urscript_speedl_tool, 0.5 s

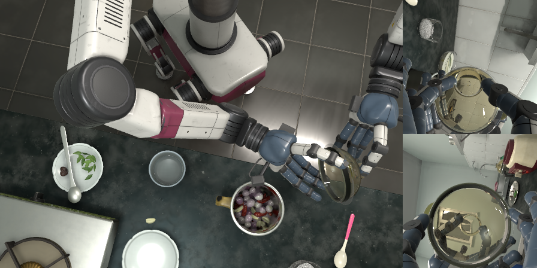R 257 697 75, 84 -18 -51, 5 97 -26, 104, tips 0 -64 145, 23 78 145, 0 58 147, -23 77 145. L 316 692 92, -30 23 -93, 5 -97 -26, 32, tips 0 24 144, 23 -82 143, 0 -26 146, -23 -82 144. Camera 947, 0 98 22, 100 0 0

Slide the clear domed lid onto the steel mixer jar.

speedl(in_tool([0.000, 0.000, 0.000, 0.00, 0.00, 0.00]), a=5) # right
rq_move(21) # right
set_thumb([0.000, -0.045, -0.003]) # right
set_index([0.000, 0.005, -0.003]) # right
set_middle([0.000, 0.059, -0.001]) # right
set_ring([0.000, 0.007, -0.003]) # right
speedl(in_tool([0.000, 0.000, 0.000, 0.00, 0.00, 0.00]), a=5) # left
rq_move(221) # left
set_thumb([0.000, 0.000, 0.000]) # left
set_index([0.000, 0.000, 0.000]) # left
set_middle([0.000, 0.000, 0.000]) # left
set_ring([0.000, 0.000, 0.000]) # left
